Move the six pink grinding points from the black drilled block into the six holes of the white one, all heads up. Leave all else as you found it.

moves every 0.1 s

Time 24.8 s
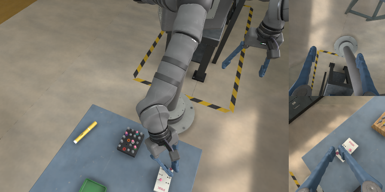C556 R523668284529584454416500446009e533568377 L594631370500600500405500532124e674573395

R500503500
hold
hold
R500502500
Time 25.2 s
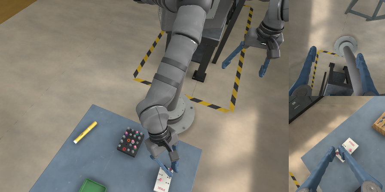C556 R523668284529584454416500446009e533569377 L594631370500600500405500532124e674573395

R499504500500501500500
R499505500
R499505500
R500504500
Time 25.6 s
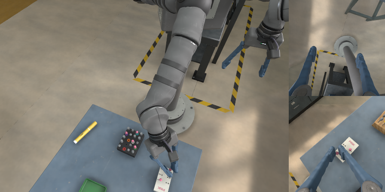C556 R523670284529584454415500447009e533569377 L594631370500600500405500532124e674573395

hold
hold
hold
R500504500
R500508500
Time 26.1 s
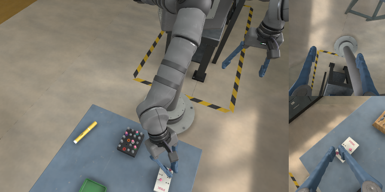C556 R523671284529584454415500447009e533570377 L594631370500600500405500532124e674573395

R500510500
R500509500500500500503
R500506501
hold
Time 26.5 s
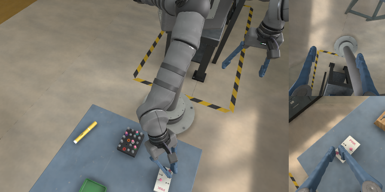C556 R523674284529584454415500447009e533572376 L594631370500600500405500532124e674573395

R500501500
hold
hold
hold
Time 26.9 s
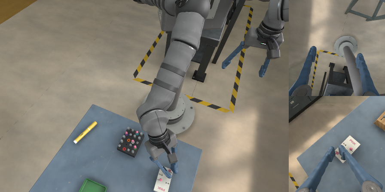C556 R523674284529584454415500447012e533572376 L594631370500600500405500532124e674573395

hold
hold
R500497500
R500494500
R500488500
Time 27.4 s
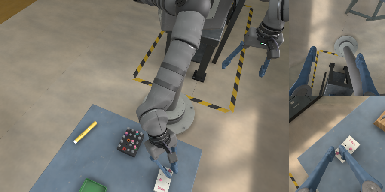C556 R523673284529584454415500447012e533572376 L594631370500600500405500532124e674573395

R500483501500498500500
R497482502500495500500
R493485503501490500500
R489493505501485500500
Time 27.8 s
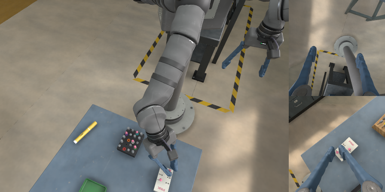C556 R521667284532584456419500441012e532568377 L594631370500600500405500532124e674573395

R488500506500482500500
R489505506500483499500e478507490
R492506504500488499500e486510492
R496504502500493499500
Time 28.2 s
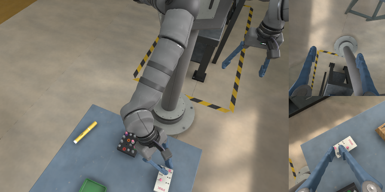C556 R518668286540584463431500428012e525570374 L594631370500600500405500532124e674573395

R498503501500497500500
hold
hold
hold
R500502500
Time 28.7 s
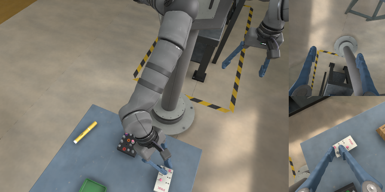C556 R518669286540584463432500426012e524571373 L594631370500600500405500532124e674573395

R500506500e505507500
R500511500e507512499
R500514500e507515498
R500512500
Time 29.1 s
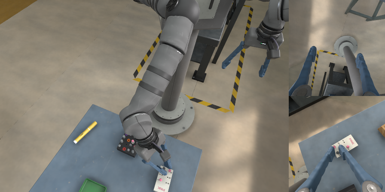C556 R518673286540584463432500426012e526574373 L594631370500600500405500532124e674573395

R500508499
hold
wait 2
R500500500500500500497
hold
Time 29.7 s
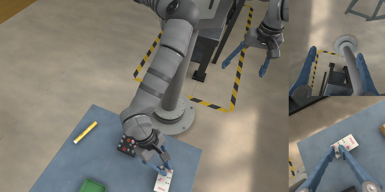C556 R518674286540584463432500426012e526576373 L594631370500600500405500532124e674573395

hold
hold
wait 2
R500497500
R500494500
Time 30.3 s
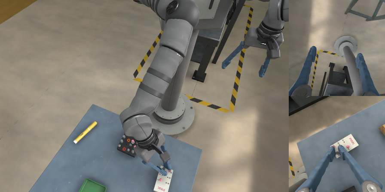C556 R518674286540584463432500426009e526576373 L594631370500600500405500532124e674573395

R500487500
R499482501
R497475502
R494471504
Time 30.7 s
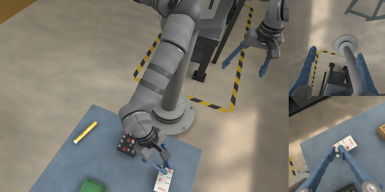C556 R517668286540584463432500427009e527572374 L594631370500600500405500532124e674573395

R486471509
R478475516500500500500
R467482523e488475505
R460488528e482476503
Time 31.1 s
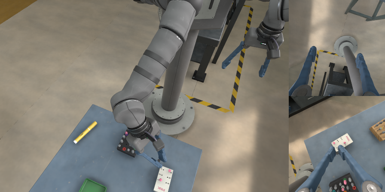C556 R511659291540584463432500427009e526565376 L594631370500600500405500532124e674573395

R455494530e476478501
R453498532
R453499532501499500500
R454500531e480495498
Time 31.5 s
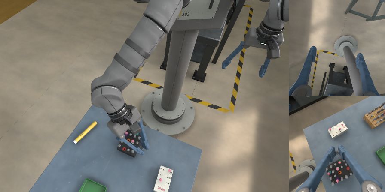C556 R495658301540584463432500427009e518558376 L594631370500600500405500532124e674573395

R459503528e484500497
R466506523500499500500e486503496
R477512516e491509494
R486517510e498517493
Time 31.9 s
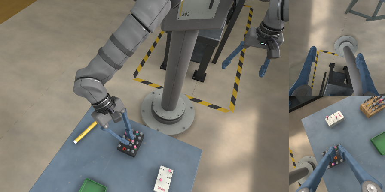C556 R483659310541584463433500426009e512558375 L594631370500600500405500532124e674573395

R494521504
R498522501
R499518500
R500513500
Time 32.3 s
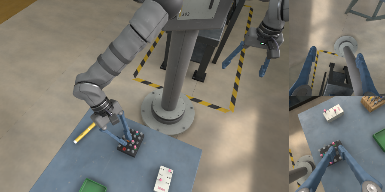C556 R481667311541584464433500426009e512564372 L594631370500600500405500532124e674573395

R500506500
hold
hold
hold
R500502500
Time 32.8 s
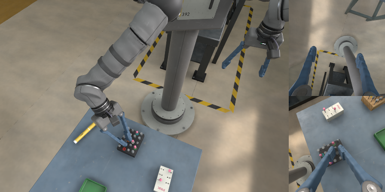C556 R481668311541584463433500426009e512565372 L594631370500600500405500532124e674573395

R500503500
R500505500
R500505500
R500504500
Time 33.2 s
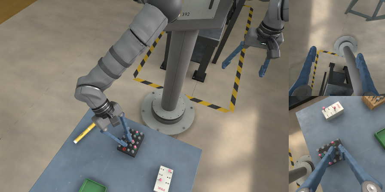C556 R481669311541584463433500426009e512566372 L594631370500600500405500532124e674573395

hold
hold
hold
R500505500
R500509500
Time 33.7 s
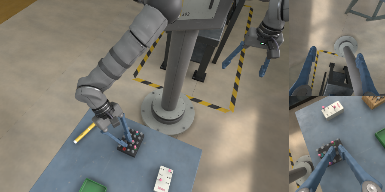C556 R481671311541584463433500426009e512567372 L594631370500600500405500532124e674573395

R500511500
R500509500500500500503
R500506500
hold
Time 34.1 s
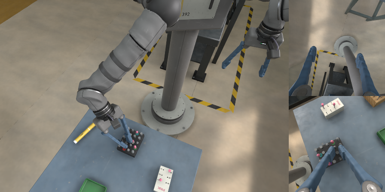C556 R481674311541584463433500426012e511569371 L594631370500600500405500532124e674573395

hold
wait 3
R500497500
R500494500
R500488500
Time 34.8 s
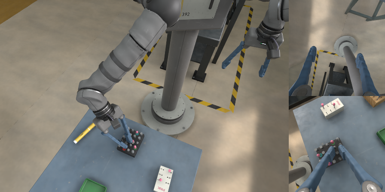C556 R481673311541584463433500426012e511569371 L594631370500600500405500532124e674573395

R501484500500498501500
R502482500500495503500
R504484499501490505500
R506489499501484507500
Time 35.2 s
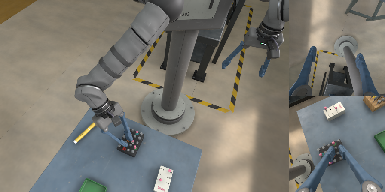C556 R482667311540585465437498422012e513565372 L594631370500600500405500532124e674573395

R507494498502478509500
R510499498502470511500e499502499
R511500497502465512500
R512501498503461511500
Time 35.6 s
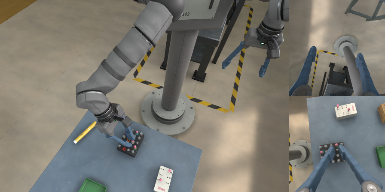C556 R485666310538590480465494407012e514566372 L594631370500600500405500532124e674573395

R511500498503460509500e499517495
R511501498504460507500e498521494
R511502498504462505500e499526493
R510504499503467502500e495525493
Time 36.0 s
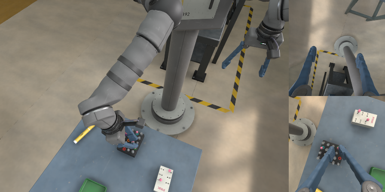C556 R489666309534594501511497401012e513572370 L594631370500600500405500532124e674573395

R507507499503473501500e495525494
R505508500502481500500e495521495
R503507500502488500500e497517497
R502504500501494499500
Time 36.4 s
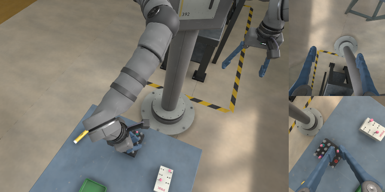C556 R491669309531594513537500407012e511580369 L594631370500600500405500532124e674573395

hold
hold
hold
R500503500
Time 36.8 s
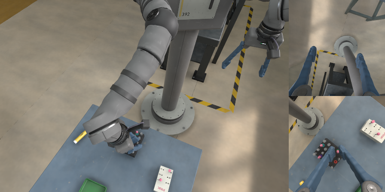C556 R491669309531594514539500408012e511581368 L594631370500600500405500532124e674573395

R500506500
R500511500
R500513500
R500511500
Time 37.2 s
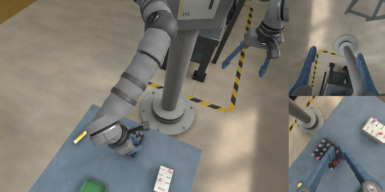C556 R491673309531594514539500408012e511583368 L594631370500600500405500532124e674573395

R500507500499500500500
hold
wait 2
R500500500500500500496
hold
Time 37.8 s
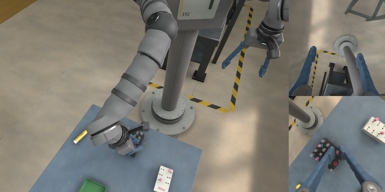C556 R491674309531594513539500408012e511583368 L594631370500600500405500532124e674573395

hold
hold
hold
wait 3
R500498500
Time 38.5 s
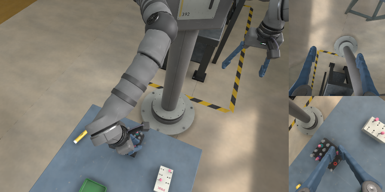C556 R491674309531594513539500408008e511583368 L594631370500600500405500532124e674573395

R500494500
R500488500
R500482499
R501478499500501500500
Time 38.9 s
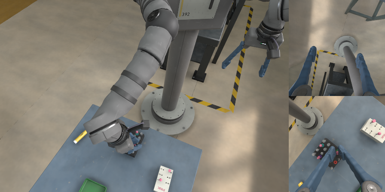C556 R491670309531594513539499408008e511581368 L594631370500600500405500532124e674573395

R503478497500503500500
R508481493500508500500
R513486487501513500500
R519493481501520500500
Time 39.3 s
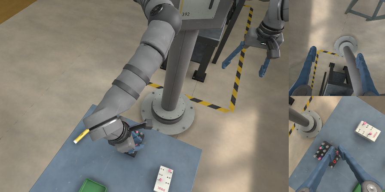C556 R494663306532594510530500405008e513578369 L594631370500600500405500532124e674573395

R524497475501527500500
R529500469500533500500
R533500464499537500500
R534500462499539500500e522510504
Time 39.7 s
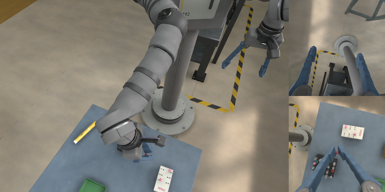C556 R504663296534594498492501400008e518582369 L594631370500600500405500532124e674573395

R534500463499539500500e522510504
R530501466499535500500e519510504
R526504471499531500500
R519509478499524500500
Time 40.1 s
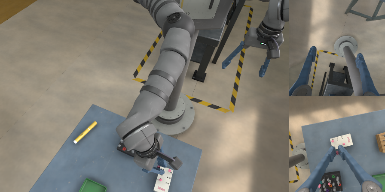C556 R514664285530594485453500412008e524586371 L594631370500600500405500532124e674573395

R514512484499517499500
R508513491500510499500
R504510495
R501506498500502500500
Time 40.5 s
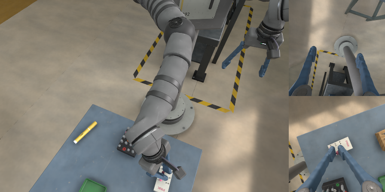C556 R516668282528594481443501418008e526589371 L594631370500600500405500532124e674573395

hold
R500500500499500500500
R500500500
hold
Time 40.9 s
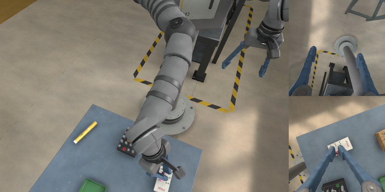C556 R517668281528594481443500418008e526590371 L594631370500600500405500532124e674573395

hold
R499501500
R499502501
R499503501
R500504500
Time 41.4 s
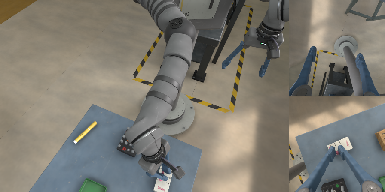C556 R516669282528594480443500418008e526590371 L594631370500600500405500532124e674573395

R500504500
R500504500
R500503500
R500502500
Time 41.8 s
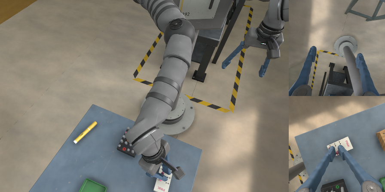C556 R516670282528594481443500418008e526591371 L594631370500600500405500532124e674573395

hold
hold
R500504500
R500507500
R500509500
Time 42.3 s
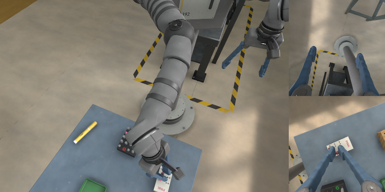C556 R516671281528594481443500418008e526591371 L594631370500600500405500532124e674573395

R500508500500500500504
R500505500
hold
hold
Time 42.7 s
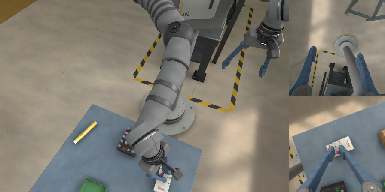C556 R516673282528594481443500418012e526593371 L594631370500600500405500532124e674573395

hold
hold
R500498500
R500494500
R499488501500499500500
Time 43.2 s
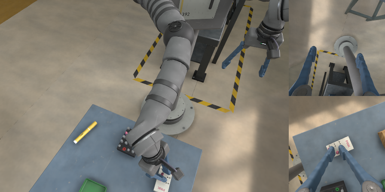C556 R516672282528594481443500418012e526592371 L594631370500600500405500532124e674573395

R497484503500497500500
R492484508501492500500
R486487515502486499500
R478491522502479498500
